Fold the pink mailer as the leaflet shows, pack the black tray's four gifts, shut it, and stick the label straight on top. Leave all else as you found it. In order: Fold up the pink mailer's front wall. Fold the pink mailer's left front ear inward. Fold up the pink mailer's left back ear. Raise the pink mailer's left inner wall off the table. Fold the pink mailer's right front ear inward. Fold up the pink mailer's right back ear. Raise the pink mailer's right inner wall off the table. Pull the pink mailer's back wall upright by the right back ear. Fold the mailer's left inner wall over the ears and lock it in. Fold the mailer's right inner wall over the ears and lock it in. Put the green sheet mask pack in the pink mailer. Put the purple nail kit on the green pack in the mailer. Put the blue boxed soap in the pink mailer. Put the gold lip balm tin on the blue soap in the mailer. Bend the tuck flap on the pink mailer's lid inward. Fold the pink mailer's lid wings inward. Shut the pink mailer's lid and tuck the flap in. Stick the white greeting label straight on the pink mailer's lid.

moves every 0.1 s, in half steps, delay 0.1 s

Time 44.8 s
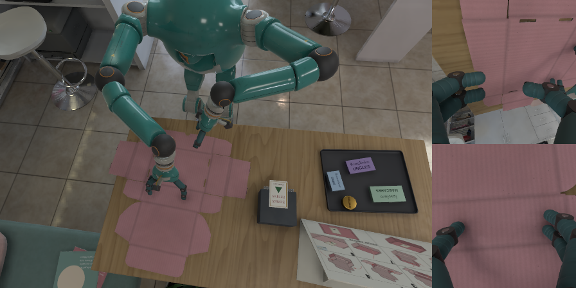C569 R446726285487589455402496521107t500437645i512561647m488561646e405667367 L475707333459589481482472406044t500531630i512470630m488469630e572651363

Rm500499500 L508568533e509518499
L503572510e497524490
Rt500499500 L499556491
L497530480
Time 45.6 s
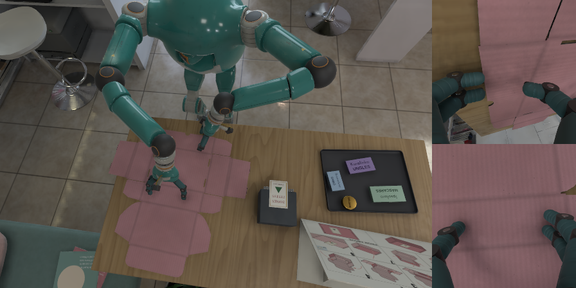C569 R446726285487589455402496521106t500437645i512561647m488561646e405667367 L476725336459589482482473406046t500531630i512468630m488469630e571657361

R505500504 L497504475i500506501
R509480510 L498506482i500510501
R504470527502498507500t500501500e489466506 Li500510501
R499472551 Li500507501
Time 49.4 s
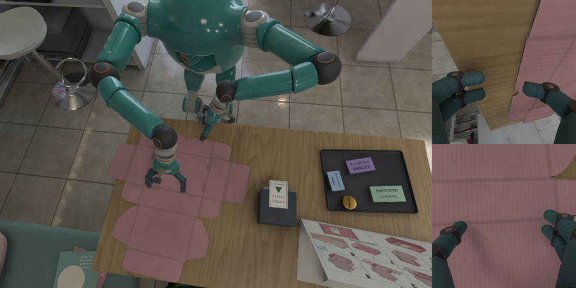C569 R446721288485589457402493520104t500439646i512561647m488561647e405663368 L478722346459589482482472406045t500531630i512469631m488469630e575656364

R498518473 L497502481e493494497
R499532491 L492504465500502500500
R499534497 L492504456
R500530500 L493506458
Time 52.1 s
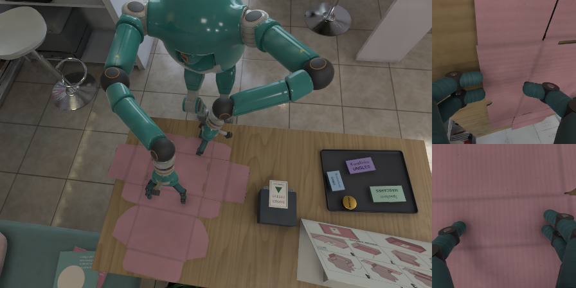C569 R446726281487588455402496520105t500438645i512561647m488561647e409668367 L475725332459589483481473406046t500531630i512467632m488469630e570658360

L500492494i500505500
L500488496i500506499
L500486496i500507498
Rm500500499 L498484493i500507497
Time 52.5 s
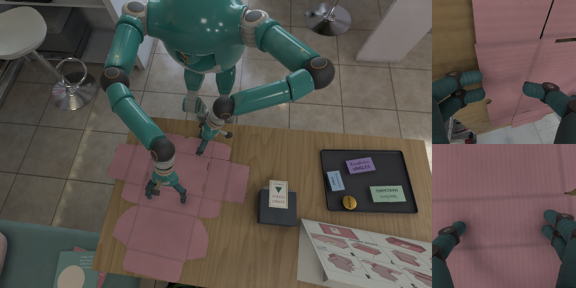C569 R446726281487589455402496520105t500438645i512561647m488561647e409668367 L475723332458589483480473406046t500531630i512466633m488469630e571657360

L498480493i500507497
L498476493i500508497
L498484493i500508497
Li500508497
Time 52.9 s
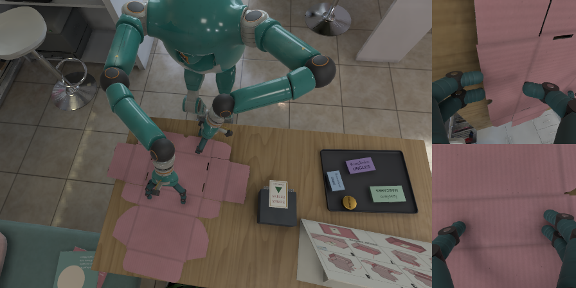C569 R446726281488588455402497520105t500438645i512561647m488560646e409668367 L475719332458589483480473406046t500531630i512468632m488469630e571656361

Rm500500501 Li500508497
Li500508497
Rm500501501 L499496491i500508497
L498482488i500508497e500484504
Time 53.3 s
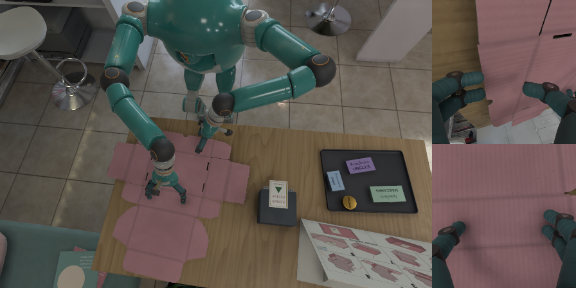C569 R446726281488588455402496520105t500438645i512561647m488560646e409668367 L475718332458589483480473406045t500531630i512469631m488469630e571656361

L497464486i500508497
L497450481
L496444477i500508497
L495436470
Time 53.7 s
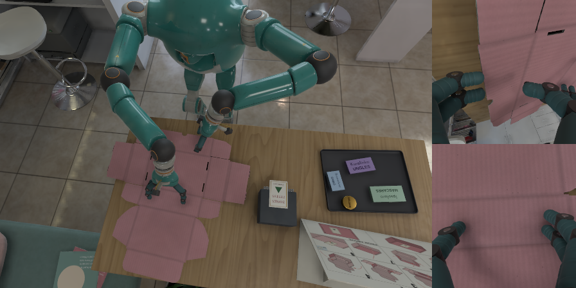C569 R446726281487588455402496520106t500438645i512561647m488561647e409668367 L475711331458589483480473406045t500531630i512469631m488469630e570652362

Rt500499501 L493430463i500508497
L492430456
L490438455
Rm500501499 L492460465
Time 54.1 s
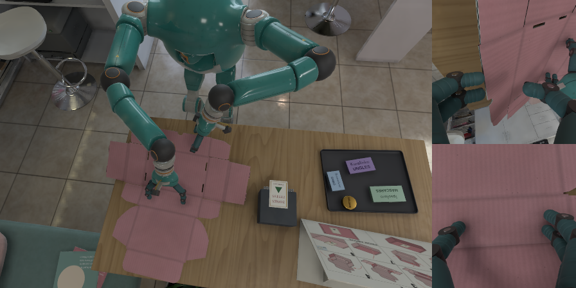C569 R446726281487588455402496520106t500438646i512561647m488561647e409668367 L474697325458589483481473406045t500531630i512469629m488469630e568649361

L498490482i500507499
L505530509i500506500
L508566529e525514508
L508584533i500506501e523516507
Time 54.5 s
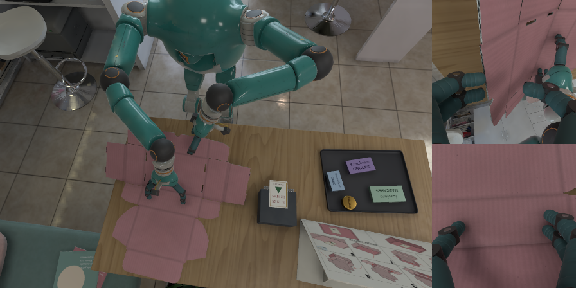C569 R446726281488588455402497520106t500437646i512561647m488561646e409668367 L473693323458589483480473406044t500531630i512471629m488469630e566648361

Rt500500499 L508586529i500506501
Rm500499500 L509576538
L509566547
Rm500498501 L508568533500500500500i500501500
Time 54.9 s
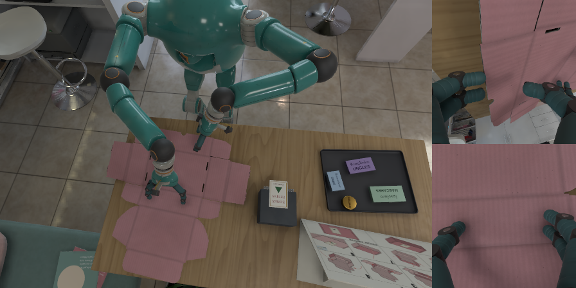C569 R446726280488588455402497521107t500438645i512561647m488562646e409668366 L475710331458589482481472406043t500531630i512473630m488469630e571652362

Rt500501501 L504570510i500496500
L500546500i500495501
L500516500i500495500
Rm500498501 L501502498
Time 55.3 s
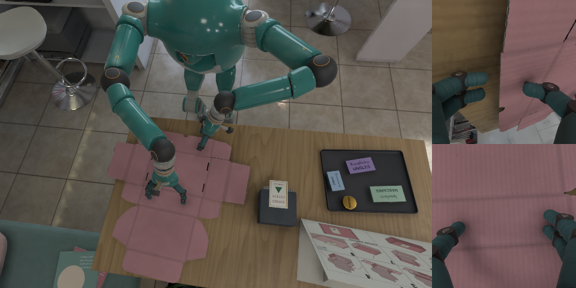C569 R446726280487588455402496521107t500438645i512561647m488562646e409668366 L476723336458589482481472406043t500531630i512472630m488469630e572657361

Rt500501501
Rm500497501
hold
Rt500501502 L500502496
L498504493
hold
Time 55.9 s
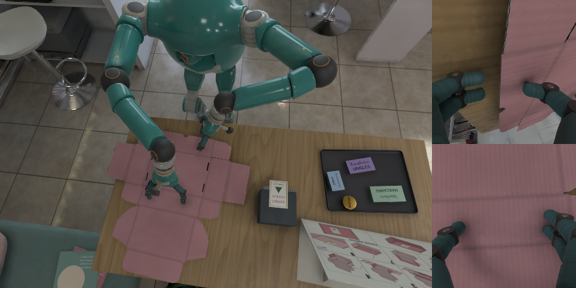C569 R446726280487588455402496521106t500437645i512561647m488562647e409668366 L476723336458589482481472406045t500531630i512469630m488469630e572657361

Rt500502501m500497500
hold
Rt500502500
L500506494
L498516484
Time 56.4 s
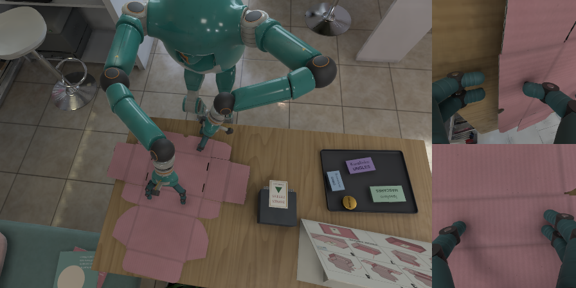C569 R446726280488588455402497520105t500438646i512561647m488560647e409668367 L476723335458589482481472406045t500531630i512469630m488469630e572657361

L497518475
L495510470e488498493
Rm500498501 L495506470i500500501e488498493
L494504472
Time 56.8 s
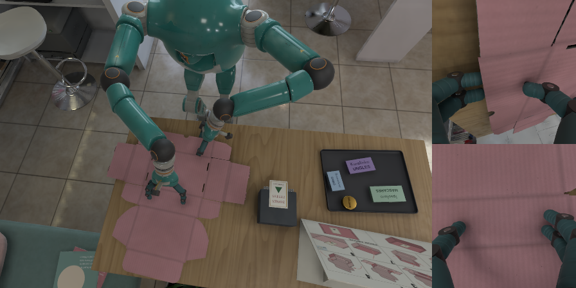C569 R446726280487588455402496520105t500438646i512561647m488560646e409668366 L475725331458589483480472406045t500531630i512470629m488468630e570658360

R501514503m500499501 L496504477i500500502m500503500
R504492506
R505476521504500506500 Li500499502
R501468541t500501500m500501499 Lm500503499
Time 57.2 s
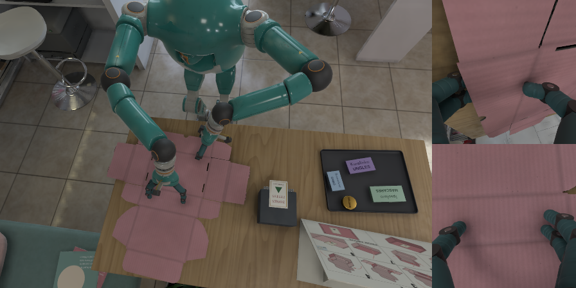C569 R446724281486589457402494520104t500439646i512561647m488559647e410668367 L474725328458589483481473406045t500531629i512470630m488468631e569658359

R496482559t500499499 Li500499502
R496504565
R496522552
R496532531
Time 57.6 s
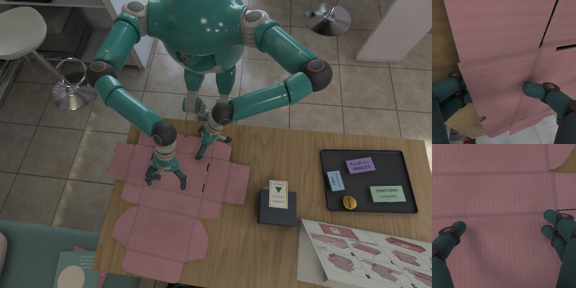C569 R446722294485589456402493520105t500439645i512561647m488560646e400662368 L474725328458589482481472406045t500532629i512470630m488469631e569658359

R499534513e496506499 Lm500503500
R501532503
R499534502503500503500t500500501 Li500498502
R499532502t500499501 Lm500502499
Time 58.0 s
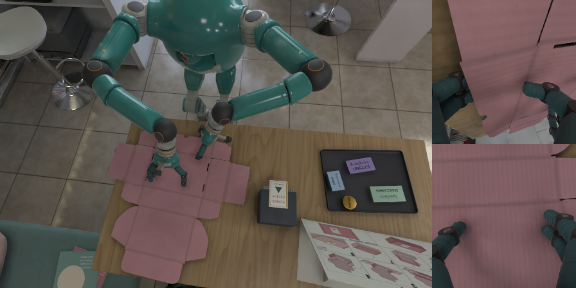C569 R446725297486588455402496521104t500439645i512561647m488560646e397663369 L474725328458589482480472406044t500531630i512471630m488470632e569658359

Li500497502
Lm500502498
Rt500498501 Li500496502
L500498496502500501500
Rm500501501 L498486493506500500500m500503498
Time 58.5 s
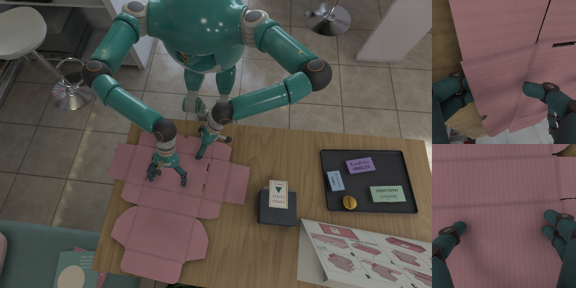C569 R446725297487588455402496521104t500439646i512561647m488561646e396663369 L474725328459589483480473406044t500531630i512471630m488469631e569658359

R500532500 L497474490506500500500i500496502
L496466483506500500500i500499500
Rt500497500 L494466476506500500500i500502499m500504497
L492466465504500500500
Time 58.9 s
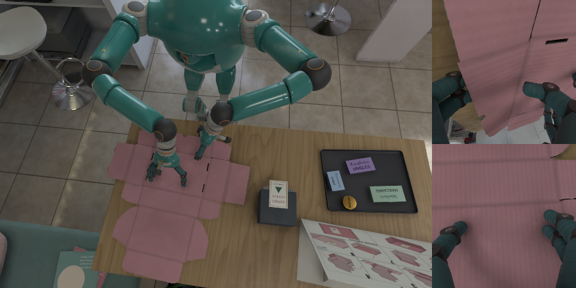C569 R446724297487588455402496521104t500440646i512561647m488561647e397662369 L474720326459590487480477405047t500531630i512467632m488468631e568657359

Rt500496499 L492468456504500500500i500502499
L490474449m500508497
Rt500496499 L488484444m500508497
L488492444503500499500m500508498e467502485
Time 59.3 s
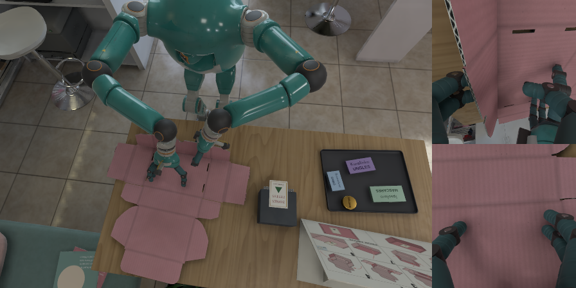C569 R446725297486588455402496521104t500439645i512561647m488561647e397663369 L472714318459591489480479404046t500531630i512468631m488467630e564657357

Rt500495500 L489500446504500500500i500502499m500507498e464504483
L489508451507500498500i500504498e464510483
L493514458509498499500e465512484
Rm500500499 L495516468507498498500i500506498
